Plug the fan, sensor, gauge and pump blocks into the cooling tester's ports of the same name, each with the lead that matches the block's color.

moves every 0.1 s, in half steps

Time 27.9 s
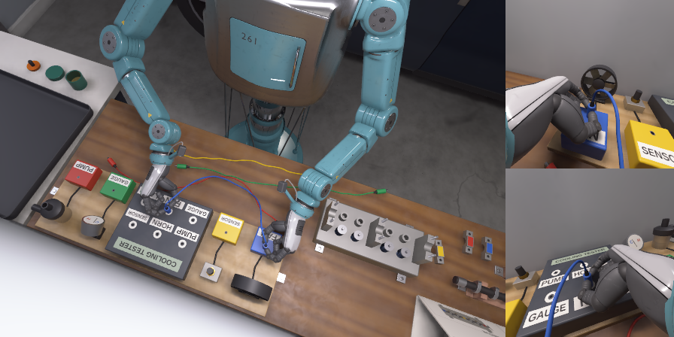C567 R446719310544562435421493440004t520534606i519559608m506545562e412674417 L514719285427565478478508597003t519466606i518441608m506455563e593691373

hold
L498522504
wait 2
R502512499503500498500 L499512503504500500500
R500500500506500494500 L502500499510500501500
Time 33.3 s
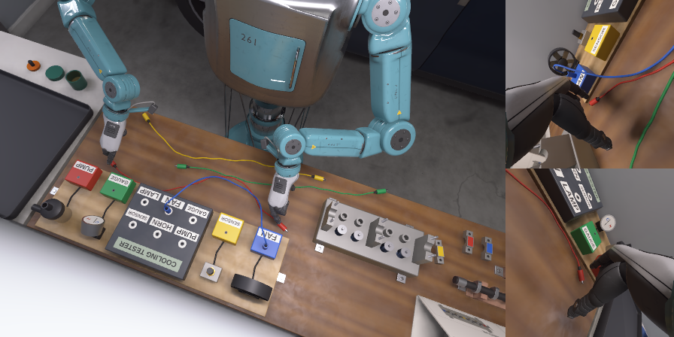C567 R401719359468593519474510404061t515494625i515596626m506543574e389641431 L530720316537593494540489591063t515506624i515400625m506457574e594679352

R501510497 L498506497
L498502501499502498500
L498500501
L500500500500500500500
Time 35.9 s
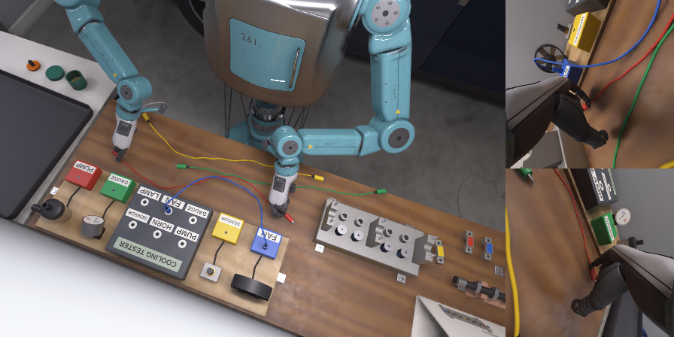C567 R403728367464591521474512404054t515504623i515602625m506543574e389645433 L532728321540591493542488590045t515495623i515415621m506457574e596680355

R500496507501502502500t501512484 L501496502499502498500t500489484i501510487
R497492499502506503500t501510487 L501490497496504498500t501490488i502510492
R494488494503514508500t501512492 L502486492492508495500t501488494i501510498
R490488492503518512500t501510497 L503488489490512492500t501490498i500505500
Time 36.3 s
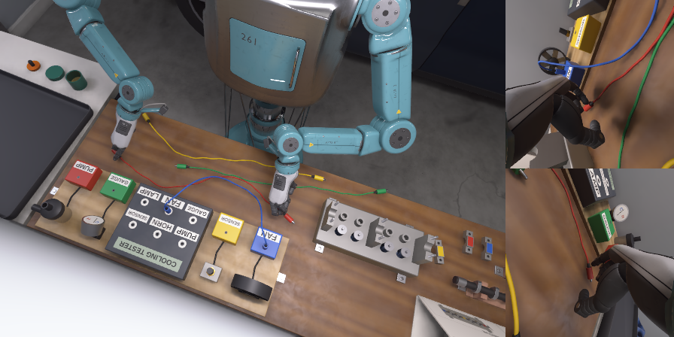C567 R403727368463590524469512406041t516518607i515604624m506543574e390645432 L532726320542590489544490589024t516482607i517428607m506457574e596680355

R490490492501518513500t500506499 L503492489490514492500t501496499i501505500
R490494492501518513500t500504500 L503494489490514492500
R490496492503518512500t500503500 L503496489491512494500t500501500i500503500
R490498492503518512500 L503498489490512495500t500499500
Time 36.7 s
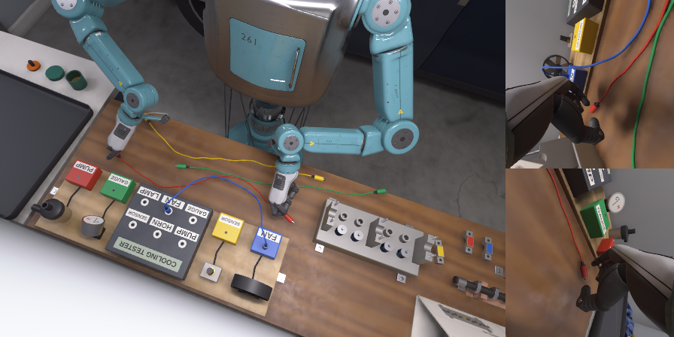C567 R400725367458585531454510412034t517525607i515604624m506543574e392648426 L533725317546586478553494584017t517477606i517433608m506457574e597678354

R490500492502518511500e510508468 L504500491490512495500t500497500i500501500
R491500494502518511500t500497500 L504500491491512494500
R491500494503518512500t500499500 L503500489491512494500i500503499m500500499
R490500492503518512500t500501500 L503500489489512493500t500499500i500501500m500499500
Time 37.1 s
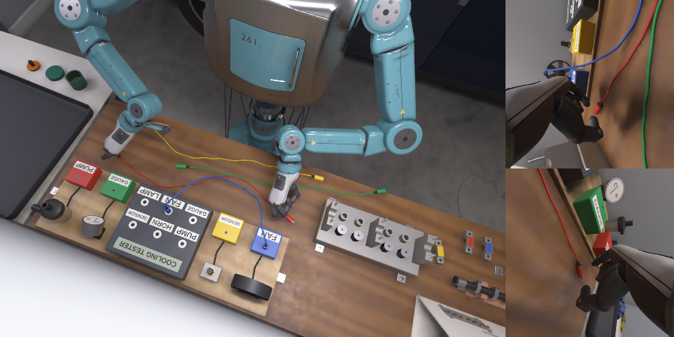C567 R398725366456582538443507418034t517524607i515604624m506543574e394650420 L534724315547583469560497580014t517474606i517434608m506457574e599677353

R488502491502520515500 L504502488488514491500t500498499i500502499
R486502490503524517500 L505502485486516490500t500499500i500499500m500500501
R488502491502522515500 L503502486488516491500
R491500494502516511500 L504502491491512494500
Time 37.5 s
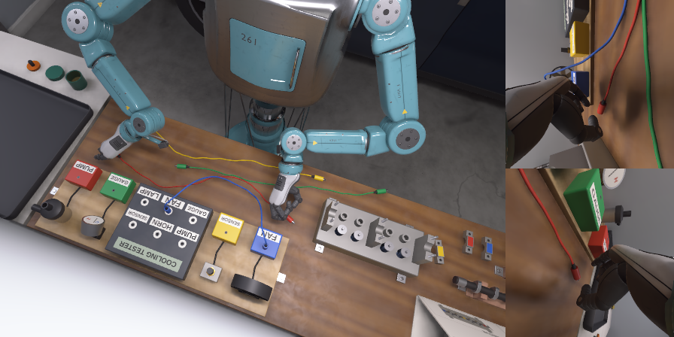C567 R395725364454575547429501429032t517526607i515604624m506543574e398654413 L535725311548575455569500573012t517473606i518434607m506457574e601676353

R496500498501508506500t500497499i500493502
Rt500503498i500482504m500500498
Rt500501500i500493501m500501500 L499500498
Ri500493499m500500501
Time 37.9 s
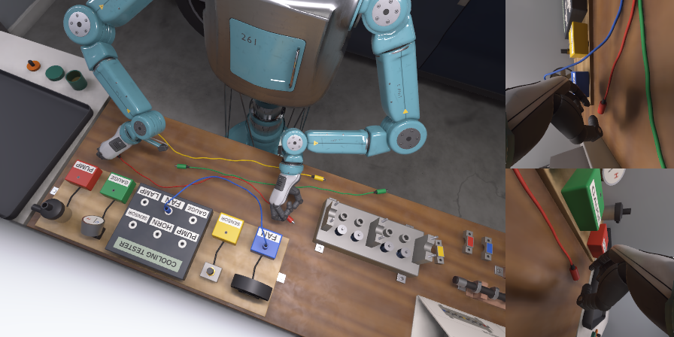C567 R395725364454574549428500431026t517527606i515592627m506544574e399655412 L535725311548574454570500572012t517473606i518434607m506457575e601676353

Ri500496494m500500501
Ri500493491
Ri501490484
Ri501490486
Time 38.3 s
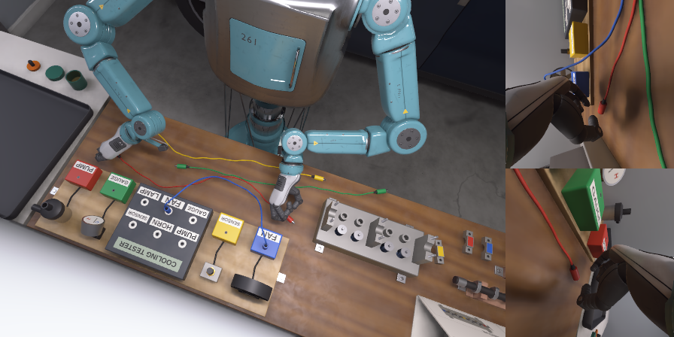C567 R395725364454574548428500431020t517527606i516580614m506544574e399655412 L535725311548575454570500572012t517473606i518434607m506457575e601676353

Rt500496500i501490491
Ri501490497
Rt500495500i501494499
Ri501494500
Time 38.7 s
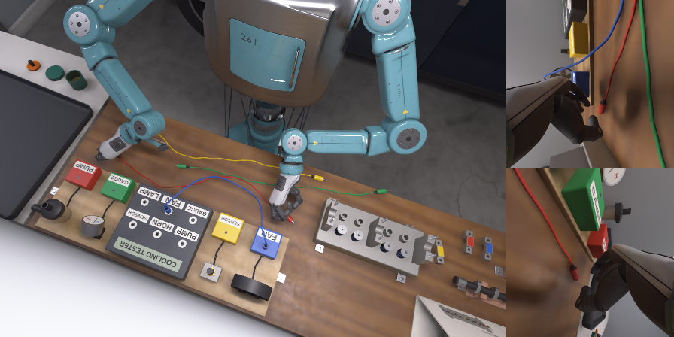C567 R395725364454574548428500431019t517523606i517570608m506544574e399655412 L535725311548575454570500572012t517473606i518434607m506457575e601676353

Rt500503499i501496498m500500499
Rt501511497i502490496m500500497
Rt500503500i500499500m500500501
Rt500501500i500498500m500500501
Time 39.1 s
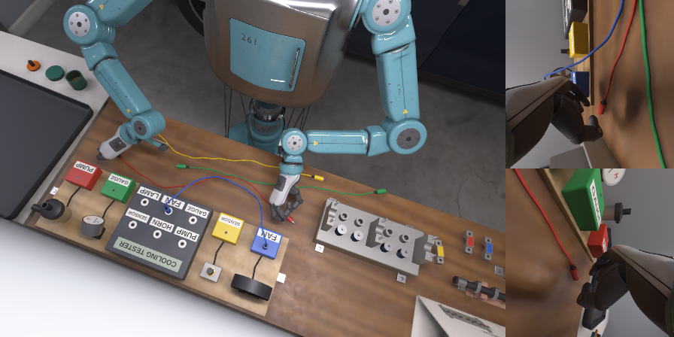C567 R395725364454574548428500431009t517529605i518563605m506543573e399655412 L535725311548575454570500572012t517473606i518434607m506457575e601676353

R501502497t500496501i499503502 L500500496
R502504496t500499500i500499500 L499504491
R503512493500498500500t500500501i499502501 L499512487
R503520493i500501501 L499520487497498499500e492500495
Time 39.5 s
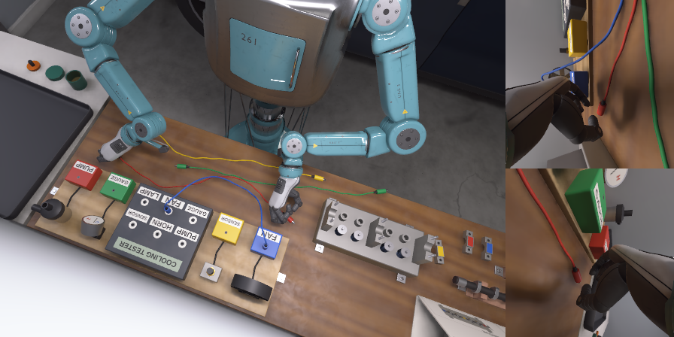C567 R396727363453574548428500430013t517527606i517566607m506543574e400655411 L535726309548574454570500572012t517473606i518434607m506457575e601676352

R502528496498498501500 L499528491
R501532497 L501532497500500500500
R500526500 L501526502
R500516500 L500516500
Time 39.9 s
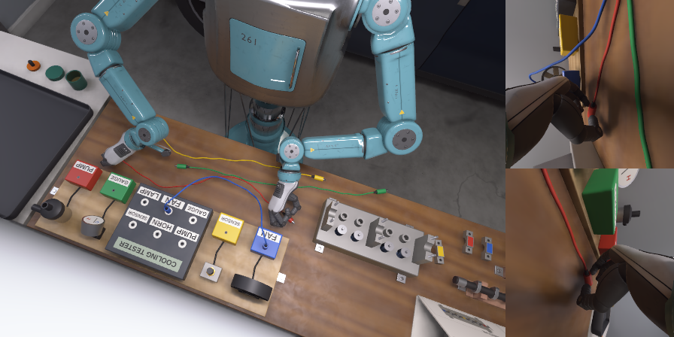C567 R396732362453574547429499430013t517527607i518566608m506543574e402658410 L535732308548574453569500572012t517473606i518434607m506457575e599677353

R500508500 L500508500
hold
hold
Rt501505500i500495500 L500500500t500496500i500504500
Lt501495500
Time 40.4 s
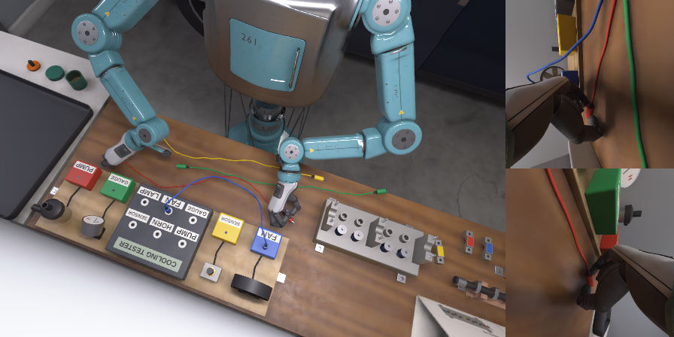C567 R396733362453574547429499430013t517527607i518566608m506543574e402659410 L535733308548574453569500572012t517473606i518434607m506457575e599677353

Ri501495500 Li501504500
Ri501495500 Li500505500
Rt500502500i501495500 Lt500498500
Rt500502500i500495500 Li500504500
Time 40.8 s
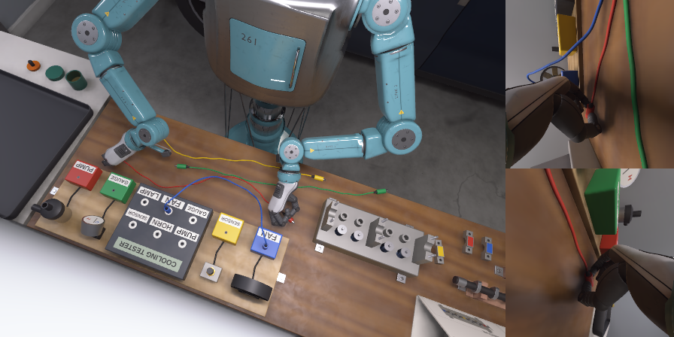C567 R396733362453574547429499430005t518532607i518560608m506543574e402659410 L535733308548574453569500572004t518468606i518440608m506457574e599677353

Rt500499499i500498499 Lt500502500i500501500
Rt501504497i501495497m500500498 Lt501498498i501504498m500500498
Rt501508495i502492494m500500497 Lt501494496i501507496m500500497
Rt501506497i501494497m500500497 Lt501491496i502508495m500500497
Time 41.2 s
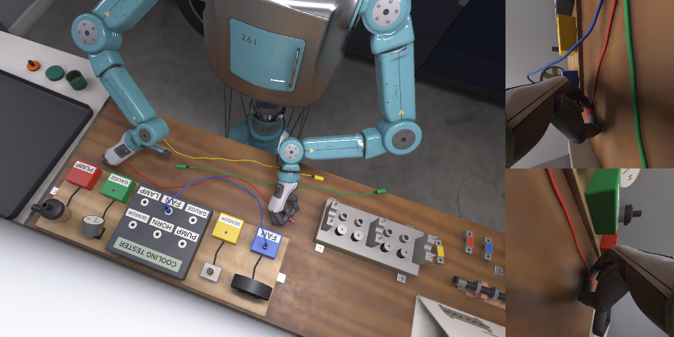C567 R396733362453574547429499430004t518533606i519558608m506544573e402659410 L535733308548574453569500572003t518467605i518441607m506457573e599677353

Rt500503499i500496498m500500497 Lt500495498i501505497m500500497
Rm500500497 Lt500498499i501503498m500500497
Rm500500497 Lm500500497
Rm500500497 Lm500500497
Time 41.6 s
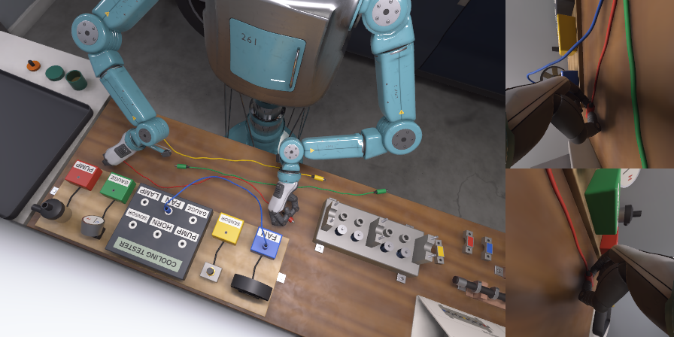C567 R396733362453574547429499430003t518533606i518559608m506544569e402659410 L535733308548574453569500572003t518467606i519441607m506457569e599677353

Lm500500497
R500498500498500497500m500500497 L501498502500498504500
R499494503490500492500 L503490505503494512500i500504498m500500497
R498486508482502486500m500500497 L506478513507490522500t500497499i501506498m500500497
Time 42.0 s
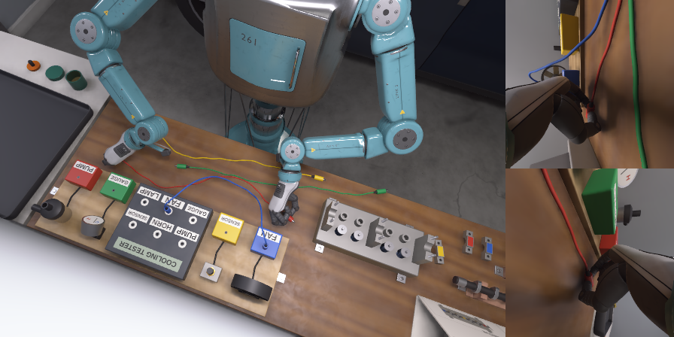C567 R396732362455577545429499430003t518533606i518559608m506544566e401658412 L535732308546576455568502573003t518466606i519441607m506457566e600677354

R497478511477502482500 L509462525507486531500
R495470510475502478500 L503446531508484532500
R488464507475502478500m500501499e466460554 L491434531509484534500t500496498m500499499
R483462503475502478500e467456553 L476428526509484534500t500494497i501507496
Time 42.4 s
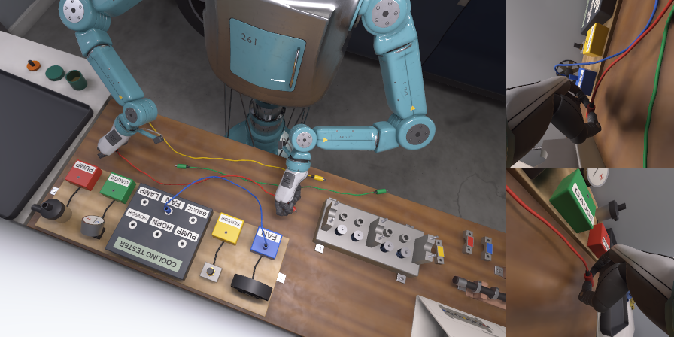C567 R395727364468590531428497431004t518533606i518559608m506544564e394652423 L534722315531588464558512581003t518467606i519441608m506456563e607675356

R480464498474502476500 L464430518508482532500t500493497i501508496
R478466495474502476500 L452436506508482532500m500499499e474508488
R476468491475502478500 L442442498509484534500t500496498i500505497e463508485
R475470490475502478500 L437450490509484534500e455512488
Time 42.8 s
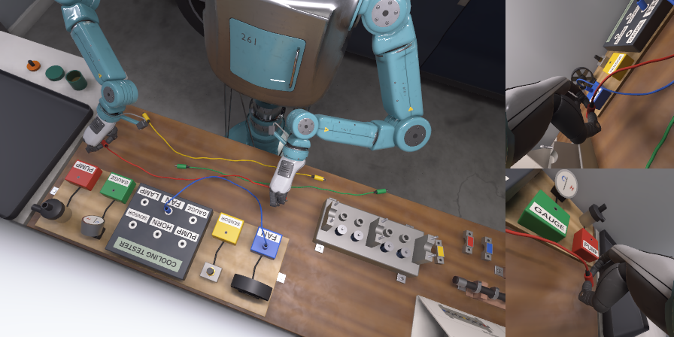C567 R391720362484598513426496433004t518533606i518559608m506545563e389643434 L524708317511596473543519588003t518467606i519441608m506455562e602676354

R474472488475502478500 L433456483509484534500e449516489
R473472486474502476500 L432462478509484534500i501506497e445516492
R472476485474502476500 L430470475508484535500e445514494
R471478483475502478500 L428476472508484535500t500495498
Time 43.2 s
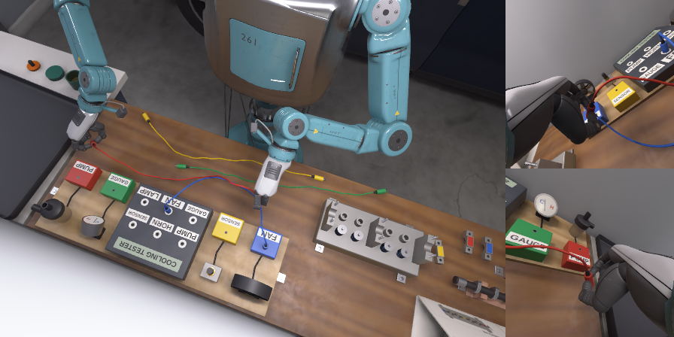C567 R386714358501600494425496434004t518533606i518559608m506545563e387637443 L509700313489598481527522594004t518467606i518441608m506455562e591679352

R471480483473502479500 L429482469508484535500t500494497i501508496
R470480481473502479500 L429488466509484534500t500493496i502509495
R470482481474502476500 L428494464507484534500t500491496i502510495
R470484479474502476500 L429502462507484534500t500490495i502511494
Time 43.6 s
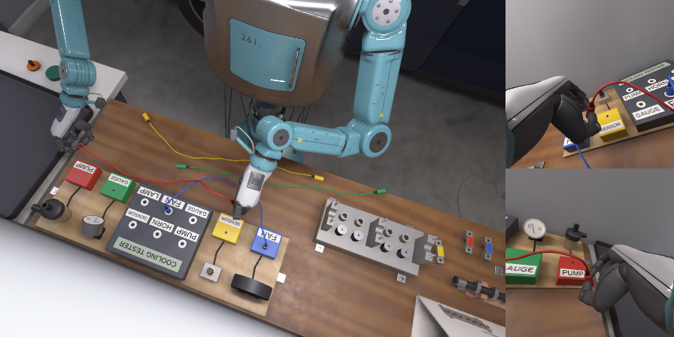C567 R381710354514596477423496436004t518533606i518559608m506545563e387634448 L494697307470594484512520597004t518467606i518441608m506455562e579682353

R472488477475502478500 L431510461508484535500t501490495
R474492476475502478500 L434516459508482535500e452506511
R472494475473502479500 L437528459508482535500
R473500472473502479500 L441536459508484535500
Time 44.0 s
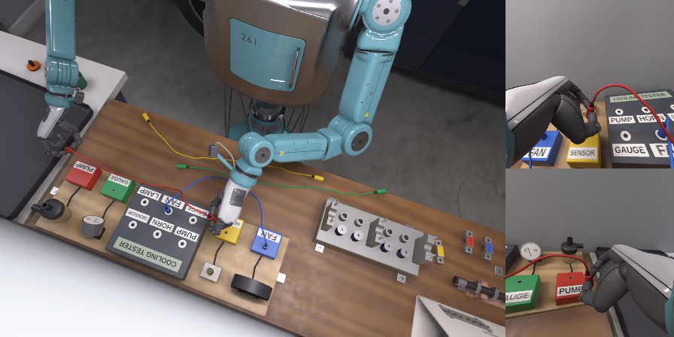C567 R375707348530585457421497438004t518533606i518559608m506545563e387635448 L477700298447583485493514599004t518467606i518441608m506455562e567683355

R479508473474502476500 L448546462508484535500
R486514478475502478500 L460546466508484532500
R493514485477502482500 L476538477506486529500
R499514494483500487500 L490526487505490523500
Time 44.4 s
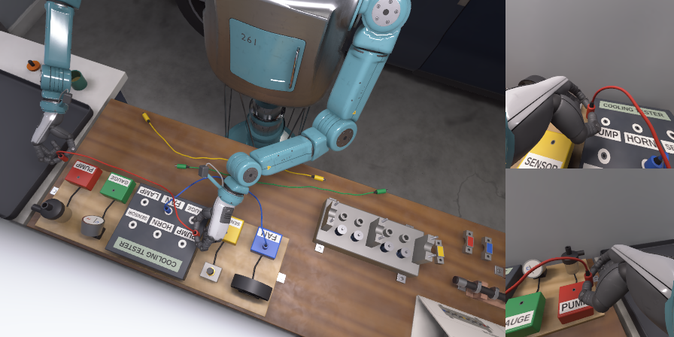C567 R372709343542570442420498440004t518533606i518559608m506545563e388640445 L467708290430570483480504598004t518467606i518441608m506455562e559685360

R499506498491500494500 L497512495503494512500
R499500498 Lt500494497i502507496
L500500500t500496498i501505497
hold
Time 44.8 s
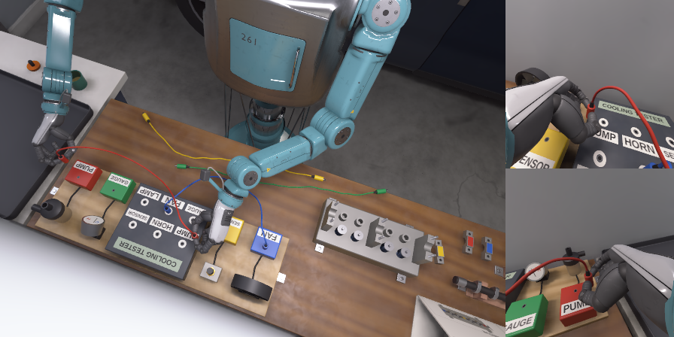C567 R372710342544566440420498440004t518533606i518559608m506545563e388641444 L467709290427566482477502597004t518467606i519441608m506455562e558686361

hold
hold
hold
R511508484 L482508494498500501500
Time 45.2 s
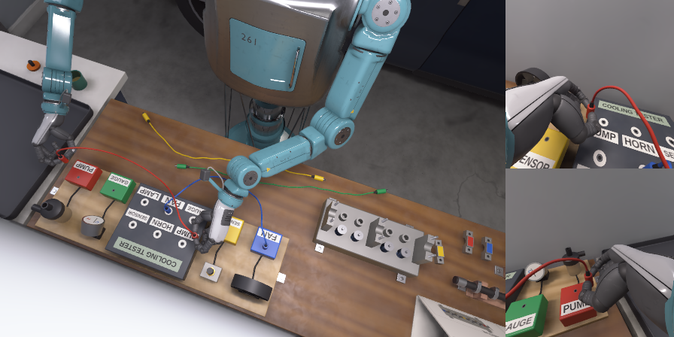C567 R372710342544566440420498440004t518533606i518559608m506545563e388641444 L467709290427566482477502597004t518467606i518441608m506455562e558686361

R523514469497500499500 L464516492
R529522463 L455520488498500501500e460478485
R526524465497500499500 L458522489496500500500e466474479
R517522475 L472520494i501506497e478480483
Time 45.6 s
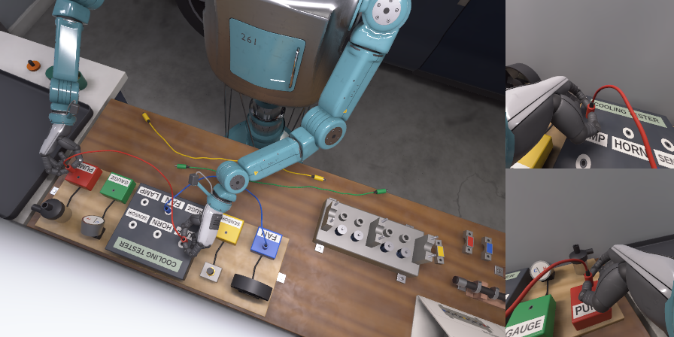C567 R378713335545565439420497440004t518533606i518559608m506545563e391649441 L459713288427565480477504597004t518467606i518441608m506455562e551682359

R507518489 L487516498e489490490
R502508496 L497510499
L500504500
hold
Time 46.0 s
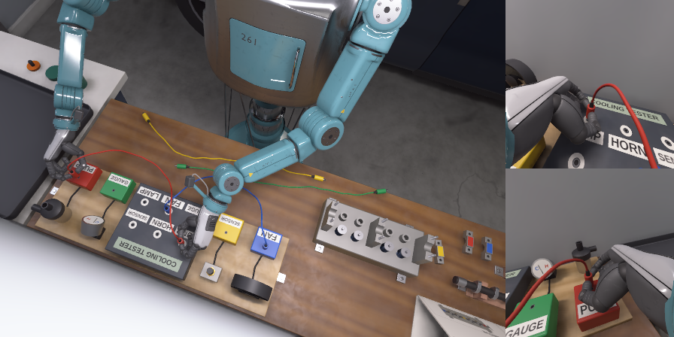C567 R379716334544565438420497440004t518533606i518559608m506545563e392651439 L457716287427565480477504597004t518467606i518441608m506455562e549680357

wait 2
R498502501 L500502500
R499506503 L499504498e502494492
R500508500 L499508498e503492489
R500510500t499502498i501495497 L502510499e504494491
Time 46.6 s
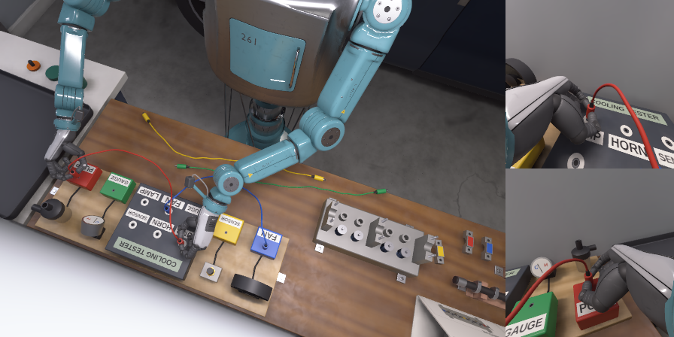C567 R379717334545565438420497440004t518533606i518559608m506545563e392652439 L457717287427565480477504597004t518467606i518441608m506455562e550680356

R500510500 L500510500e503496493
R501510502 L500510500e501496494
R500508500t499503498i501494497 L500508500t499495498i501507497
Rt499504498i501493496 Lt499494497i501508496
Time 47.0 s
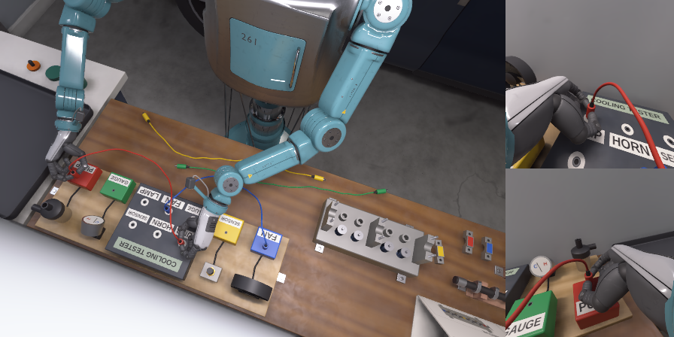C567 R379718334544565438420497440004t518533606i518559608m506545563e392653438 L457718287427565480477504597004t519467606i518441608m506455562e550679355

Rt499505497i502492495 Lt499493496i502509495
Rt499506497i502490495 Lt500492496i502510494
Rt499507496i502490494 Lt500490496i502511494
Rt500508496i502489494 Lt500490495i502512493
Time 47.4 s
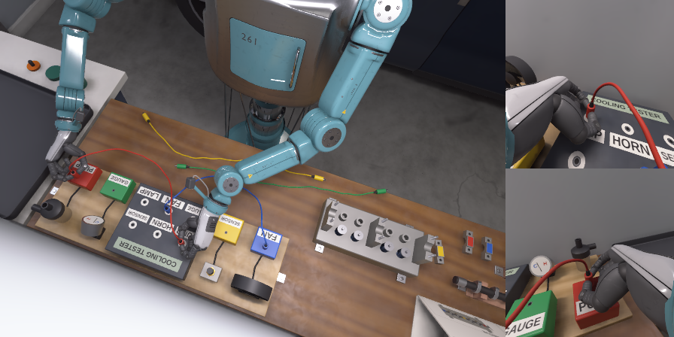C567 R379718334544565438420497440004t518533606i518559607m506545563e392653438 L457718287427565480477504597004t518467606i518441608m506455562e550679355

hold
hold
R500504500
hold
hold
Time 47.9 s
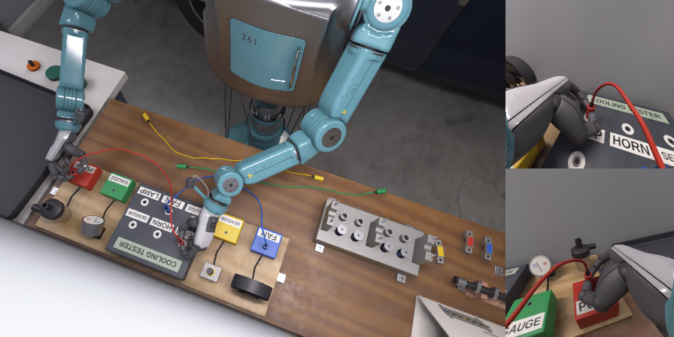C567 R379718334544565438420497440004t518533606i519559607m506545563e392653438 L457718287427565480477504597004t518467606i518441608m506455562e550679355

R500508500t500510495i502488493 L498506501t500488494i503513492m500500501
R500512500498500501500t500514492i502484490 Lt501484491i504517489
R500514500t500515492 L500508500t501483491
R498516501499502503500t501517491i500483490 Lt501482490i504518488
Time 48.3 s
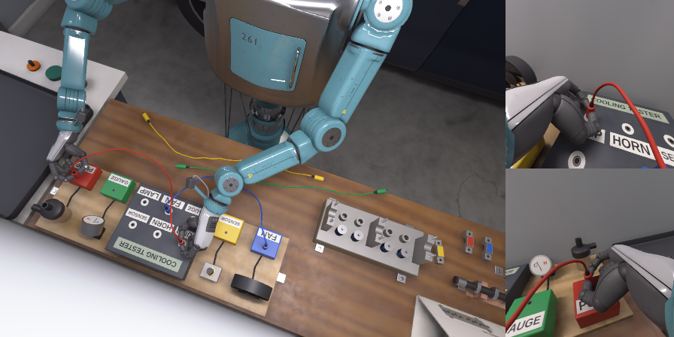C567 R379719334544564437420496440003t518534606i521558607m506545563e393654438 L457718287426565480477504597003t519467606i518441608m506455563e550679355

R499522503500500504500t501517491 L498512501499500498500
R501524502498500504500i502482489 L498516501e499498498
R502522503 L499524503496500498500e498498497
R500522504503500501500 L498526501494500499500e496498500
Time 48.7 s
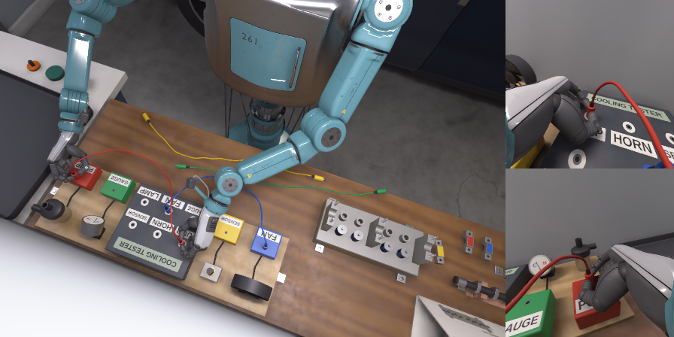C567 R379720334542564435420492440003t519534606i519559608m506545563e394657439 L457719287427565479477507597003t519467606i518441608m506455563e550678354

L499524503
hold
hold
L499522503
Lt500482490i503518490
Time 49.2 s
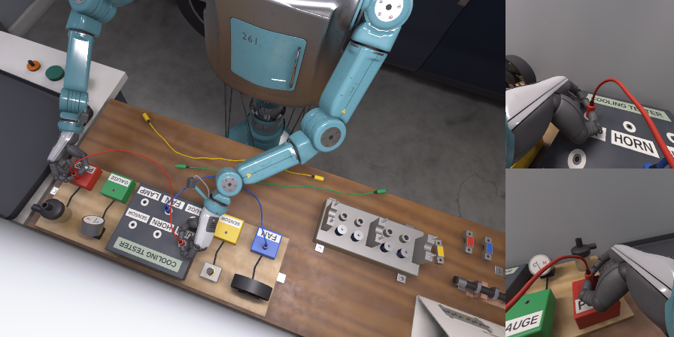C567 R379720334542564436420492440003t519534606i519559608m506545563e394657439 L457719287426564478478508597003t520467606i519441607m506455563e549678354

R501516502 L499516503503500498500
R500506500507500496500 L500504500506500499500
R500498500507500493500 L499496498509500499500
R500496500 L499494498
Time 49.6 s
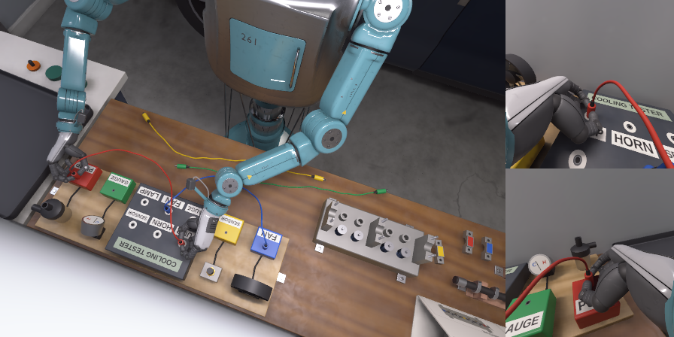C567 R379719334544565438420497440003t518534606i519558608m506545563e393654438 L457719287427566480478504597003t520467607i519442608m506455563e550678354

hold
Rt500514493i503484490m500501499 L497496499501500502500
Rt500513493
Rt500515492i503483489
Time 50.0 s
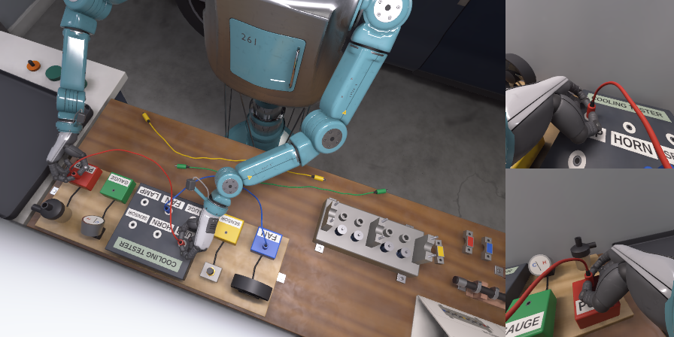C567 R379719334544565438420497440003t518534606i519558608m506546562e393654438 L457719287427565481478504597003t519467607i519442608m506455563e550678353

R498502501t501517490i504482487 L500500500
R498510501 L500508500
R499514503t501511495i502488493 L500512500t500488494i501511494
R499512503t500502499i501498499 L500510500t500498499i500502499
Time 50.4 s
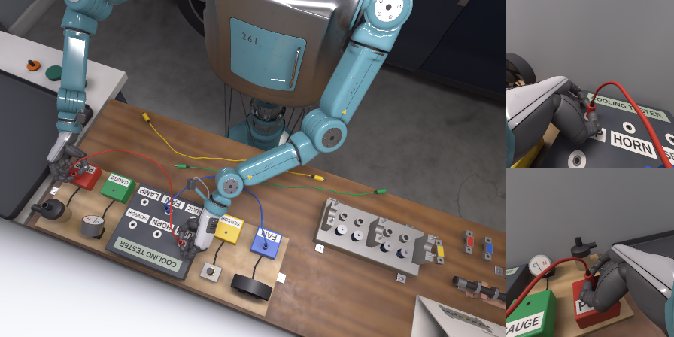C567 R379719334544564437420496440004t518534606i519558608m506546562e393654437 L457719287426564481478504597003t519467607i518442608m506455563e550677354

R500508500t500499500i500501500 L500506500t500501500i500499500
R500504500t499498500i499502500 L502504499t500502500
R500500500t499497501i499502500 L502500499t500503501i500498500
R498500501t499497501i499502500 Lt500503500i500497500
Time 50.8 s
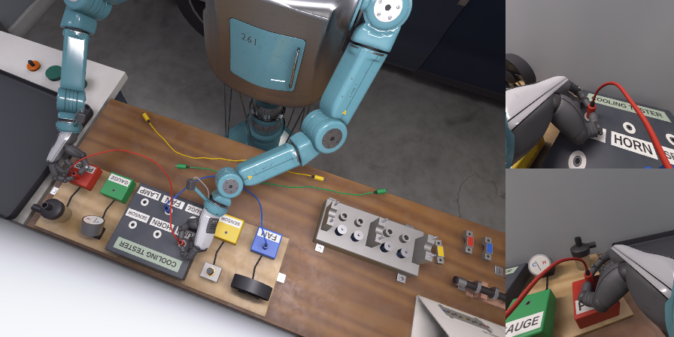C567 R379719334544565438420497440007t518531607i519560608m506546562e393654438 L457719287427565481478504597007t519469607i519440608m506455563e550678353

R498498504501500502500t499493501i499508500m500499503 L504494500501500497500t499507500i499492499m500501503
R498494504505498508500t499495500i499506499m500499506 L506486499503500489500t498506500i499494500m500500506
R504490507510494515500t500498499 L515472498504500483500t499502500i499496500m500500506
R512484511513492518500m500500506 L532456502505500478500t499499500m500500506e531486471
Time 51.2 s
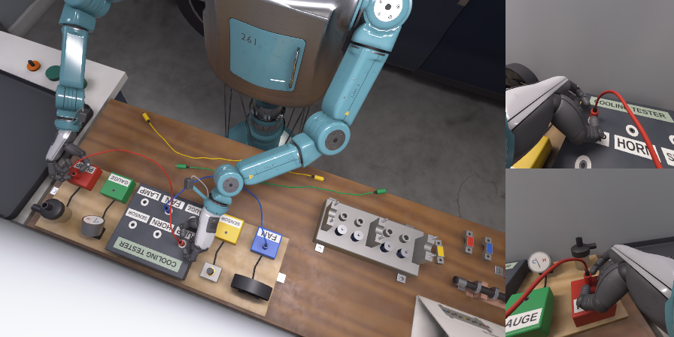C567 R378718335541569441422494438015t517526607i517566607m506544567e392652439 L459716286431570482478504597015t518475607i518434608m506455568e552677352

R521482518515492521500m500500506 L555446508506500475500m500501505
R532482520516492523500m500499505 L575442515506502475500m500501504
R543486520514490522500i500498500m500499504 L589446518507502474500m500501503
R553488517514490522500 L598452521506500472500e571488475
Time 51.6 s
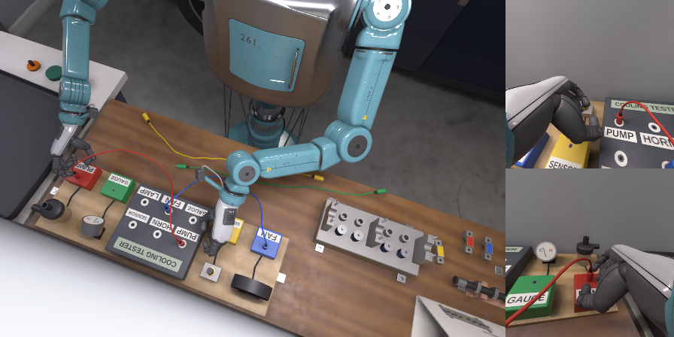C567 R383715340531583453427489433021t517527606i515581611m506543574e391651445 L476704290447584486479503598013t518473607i518433608m506457574e564675345

R562488513514488522500i502485496 L602458524505500474500e569484478
R573494511514488519500i504478494 L603466525506502475500e568484484
R578498512514488519500i505470491 L604470527507502474500e566484489
R584502514516486518500i506463488 L607474528506500472500e565482490
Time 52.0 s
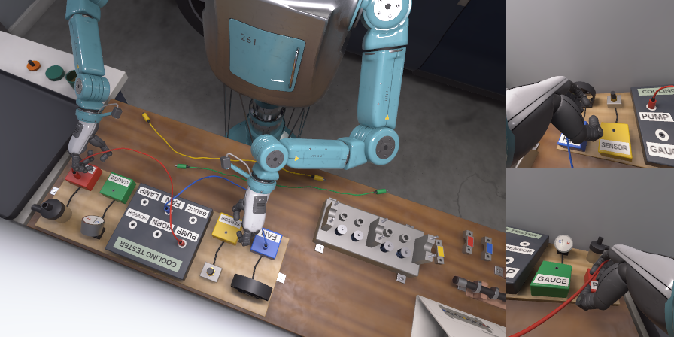C567 R395714342520591465434486426012t517527606i518563606m506543574e391651446 L499697295463592489480504598013t518473607i518433608m506457574e579672342

R554496511515490524500i503485492 L605478529506500472500
R549500507515490521500 L600482528506500472500
R554498507515490521500i500498499 L602486528507500474500
R556498507514490522500i499502502 L607488528506500475500
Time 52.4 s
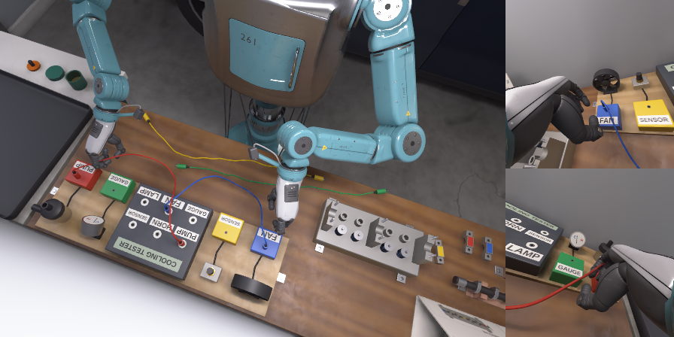C567 R404714345507597477441485421007t517527606i520555601m507544575e392653444 L521694301482598493481503598013t518473607i518433608m506457574e593668342

R558500506515490524500i499504504e506518472 L606492531506500475500e570474506
R558502506515488524500i499505504m499500499 L603494530506500472500e569470509
R557502505515488524500i499505503 L603498530506500472500e568470514
R555502506515490524500i499505503 L606502531506500472500e568468522
